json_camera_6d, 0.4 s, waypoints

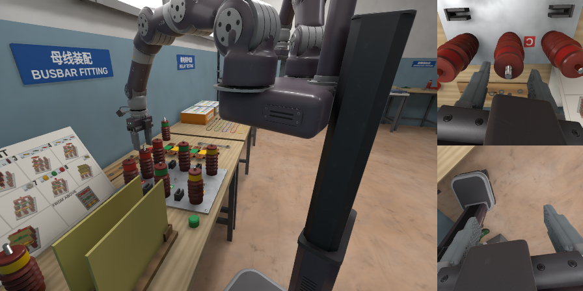R 304 -361 1044, -1 92 39, 64 -29 71, 94. L -320 -3 861, -2 92 39, -45 34 -83, 56. Base. Camera 1351, 1 -92 -39
{"right": {"position": [0.304, -0.361, 1.044], "rotation": [-0.768, -0.255, 0.587, 0.640, -0.289, 0.712], "gripper": 0.094}, "left": {"position": [-0.320, -0.003, 0.861], "rotation": [0.893, 0.188, -0.408, -0.449, 0.341, -0.826], "gripper": 0.056}, "base": [0.000, 0.000, 0.000]}

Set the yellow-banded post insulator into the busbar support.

{"right": {"position": [0.305, -0.361, 1.044], "rotation": [-0.768, -0.257, 0.586, 0.640, -0.290, 0.712], "gripper": 0.094}, "left": {"position": [-0.329, -0.036, 0.792], "rotation": [0.976, 0.095, -0.196, -0.218, 0.377, -0.900], "gripper": 0.056}, "base": [0.000, 0.000, 0.000]}
